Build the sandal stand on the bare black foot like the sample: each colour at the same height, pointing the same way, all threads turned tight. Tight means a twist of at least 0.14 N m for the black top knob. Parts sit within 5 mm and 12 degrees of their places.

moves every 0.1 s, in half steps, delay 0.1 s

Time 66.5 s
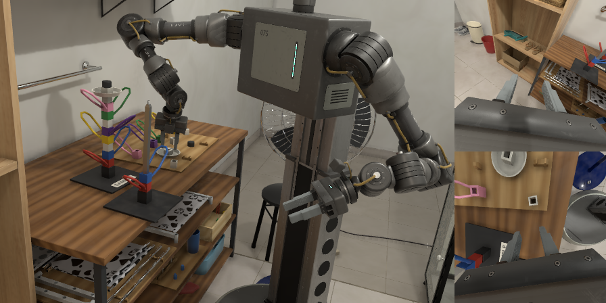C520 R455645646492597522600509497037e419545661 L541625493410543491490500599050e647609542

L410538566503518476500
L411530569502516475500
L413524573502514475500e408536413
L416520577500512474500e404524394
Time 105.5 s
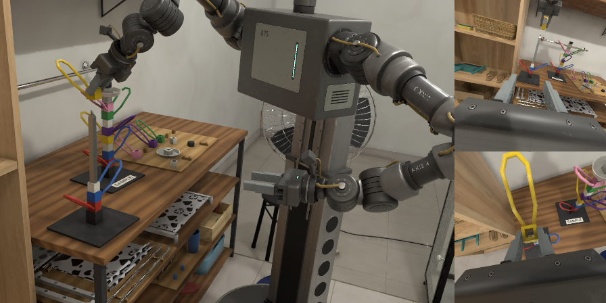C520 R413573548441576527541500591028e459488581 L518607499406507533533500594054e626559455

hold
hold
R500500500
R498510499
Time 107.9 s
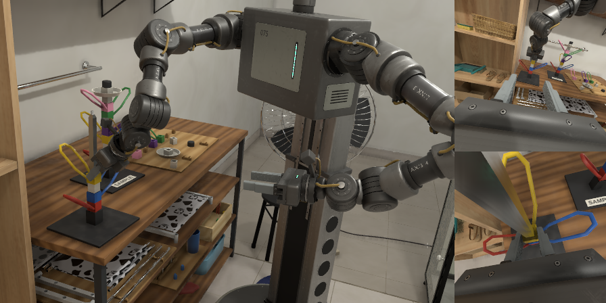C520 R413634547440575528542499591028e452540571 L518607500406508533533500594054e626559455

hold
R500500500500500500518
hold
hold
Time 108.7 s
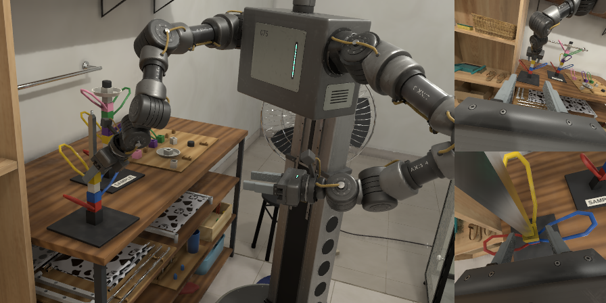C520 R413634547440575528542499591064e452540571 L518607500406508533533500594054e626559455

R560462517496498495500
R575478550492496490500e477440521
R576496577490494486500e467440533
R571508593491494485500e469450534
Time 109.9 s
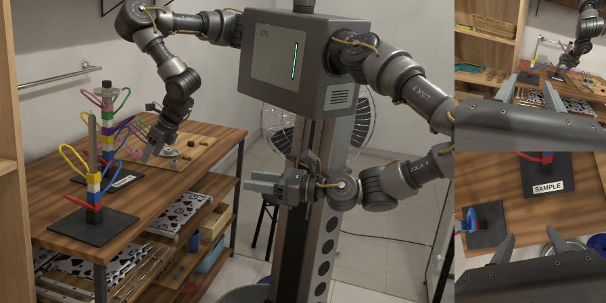C520 R446636594461591511535504594064e433528592 L518607499406508533533500594054e626559455

R499526613500500486500
R490522612500500486500e442540662
R485520613499500487500e451538696 Le500500500
R480518613500498488500e469534720
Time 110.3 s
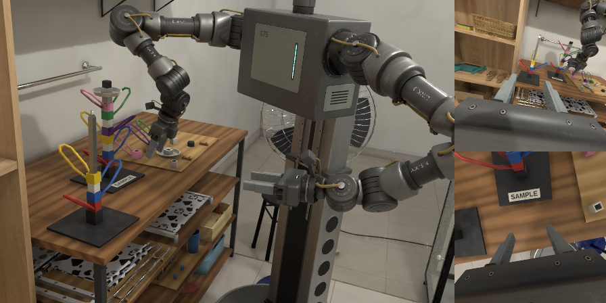C520 R445641617470595510535501594064e421536618 L518607499406508533533500594054e626560455

R473514613501498491500e500530735
R473518613501498491500e530534747
R471512612500496493500e563526744
R471510612500496493500e587514721
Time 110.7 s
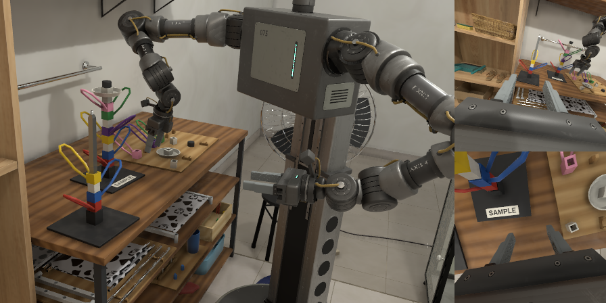C520 R440644639477597510533499594064e419543664 L518607500406508533533500594054e626559455

R470508614500496493500e603502692
R467506612498496492500
R465506611496496491500
R464506608495496490500
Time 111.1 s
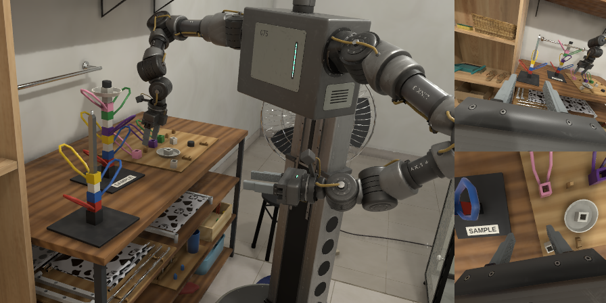C520 R433646662482598509531497595064e439543704 L518607500406508533533500594054e626559455

R463506607495496490500
R462506604494498487500
R461506606494500484500
R458506603494500484500
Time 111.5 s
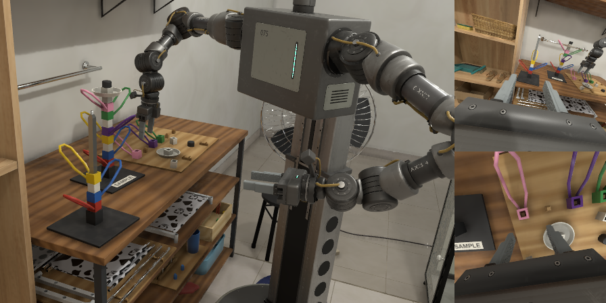C520 R426647684491600504529498596064e456539721 L518607500406508533533500594054e626559455

R458506603495500482500
R459506602493500481500
R460504600493500481500
R462502597494502484500
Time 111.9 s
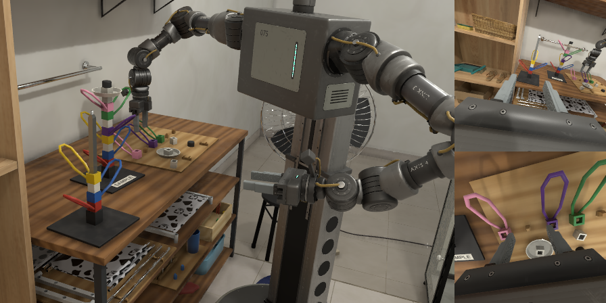C520 R417648705504600499529500596064e458538723 L518607500406508533533500594054e626559455

R469502578496502488500
R477502559498500492500
R487500532500500496500
hold
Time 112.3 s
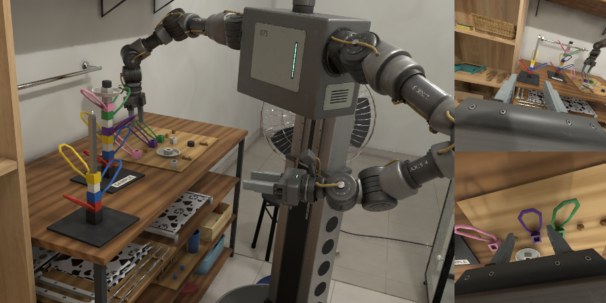C520 R411649720512599496530500595064e452541718 L518607500406508533533500594054e626559455

hold
hold
R500500500
R500504500
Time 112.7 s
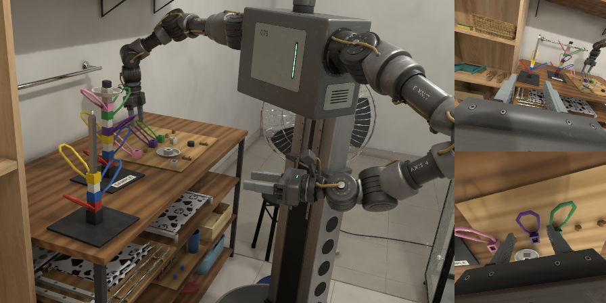C520 R411649721513599496530500595064e451541717 L518607500406508533533500594054e626559455

R503520499
R503538499
R506548499
R506550499
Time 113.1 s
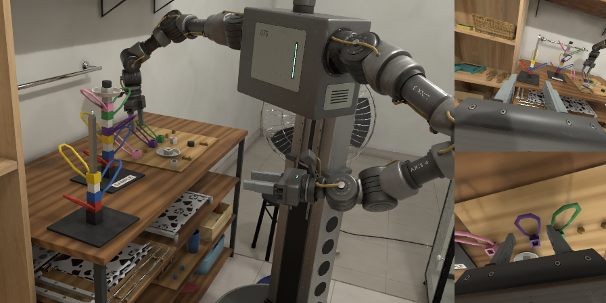C520 R412654720513599496530500595064e450542716 L518607500406508533533500594054e626559455

R506540499
R504528498500500500500
R503514499
hold
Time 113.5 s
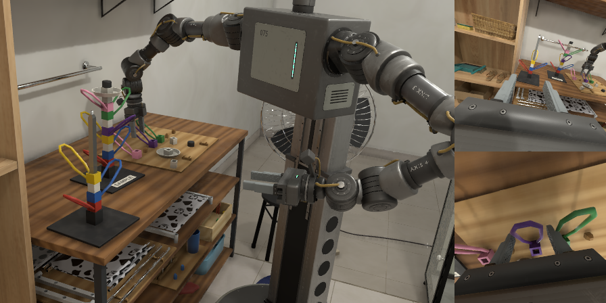C520 R413661720513599496530500595064e447546713 L518607500406508533533500594054e626559455

R500500500
R500500500500500500460
R500500500500500500460
R500498500500500500460
R500498500500500500460
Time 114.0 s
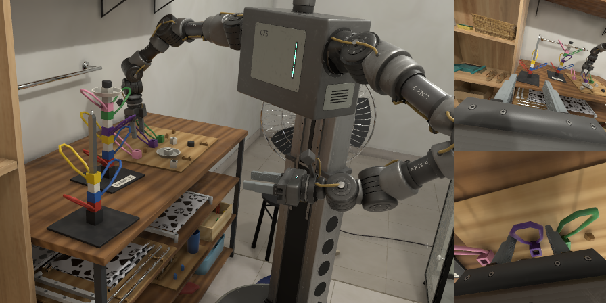C520 R413662720513599496530500595053e447546712 L518607500406508533533500594054e626559455

R500500500500500500460
R500500500500500500490
R500500500500500500490
R500500500500500500490
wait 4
R500468500
R503438495500498500500
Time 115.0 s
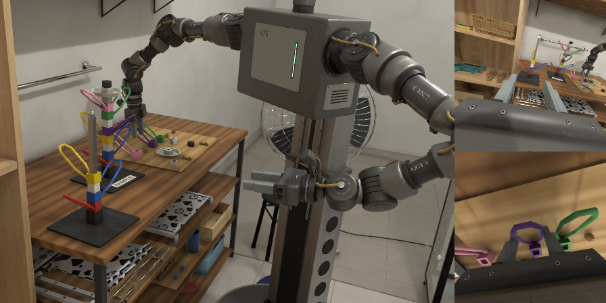C520 R413662720513599496530500595048e446547712 L518607500406508533533500594054e626559455

R523428472498488499500
R547438442499476497500
R562452418499466497500
R567464410499462497500
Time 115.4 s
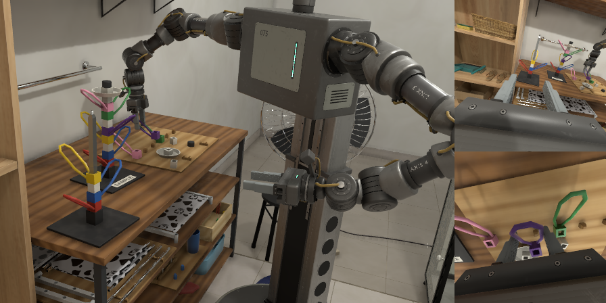C520 R417649715513599497523500597048e454540720 L518607500406508533533500594054e626559455

R569476407499460497500
R569480407499460497500
R569484404499458497500
R565484406498458499500
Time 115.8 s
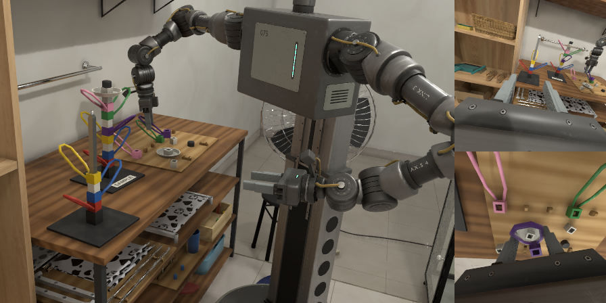C520 R431643696514599502495499600048e459537723 L518607500406508533533500594054e626559455

R563486409498460499500
R558486409500460500500
R555486410500460500500
R550486411500458500500
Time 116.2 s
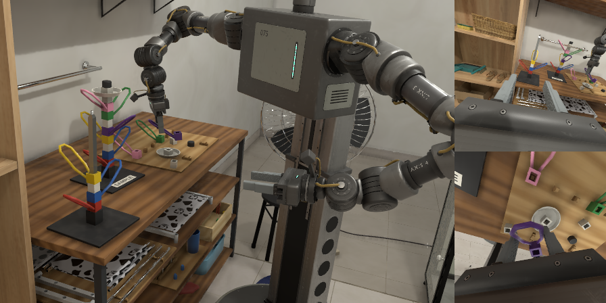C520 R443640678513599506466499594048e454538720 L518607500406508533533500594054e626559455

R543486414499458502500e431516437
R538488415499460502500e425514421
R529486414499460502500e423518408
R529486414500460500500e421516390
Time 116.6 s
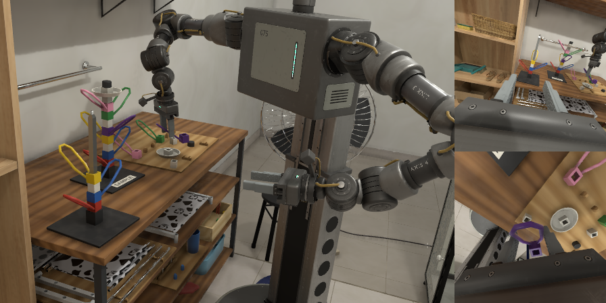C520 R452637660509599509440499580048e441542707 L518607500406508533533500594054e626559455

R522486414499460502500e423500372
R514484414501458503500e424484354
R507484414502458501500e434462344
R503482414504460500500e446452335
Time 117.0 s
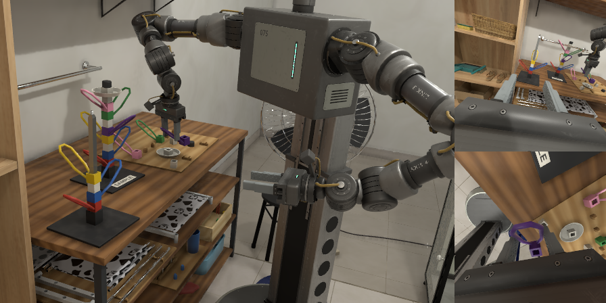C520 R457634642505599511420498560048e425543682 L518607500406508533533500594054e626559455

R498480413504460500500e464456344
R497478412506460502500e482468358
R490474411507460500500e496450357
R487472413509460501500e505444370
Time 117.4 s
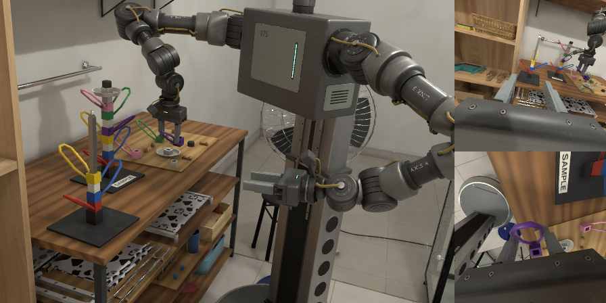C520 R457631624500599515406495534048e417534650 L518607499406508533533500594054e626560455

R482468413508460503500
R482468413508460503500
R478458412508460503500e529446407
R477454414508460503500e533428414
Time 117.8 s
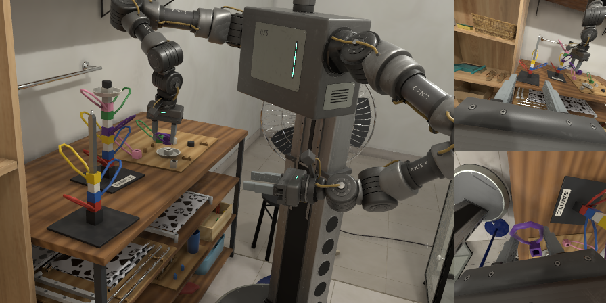C520 R454624606494598520400493506048e419524626 L518607500406508533533500594054e626559455

R474444415506460502500e538428429
R472436413506460502500e536436444
R471428415504460500500e541426455
R470420417504460498500e548412462
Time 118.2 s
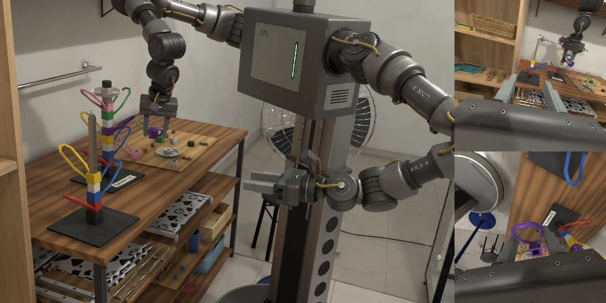C520 R448613589487597523403492477048e427511611 L518607499406508533533500594054e626559455

R470414421502462497500e546416477
R472410425500464496500e540430490
R473408431497464493500e534440498
R470408431498462492500
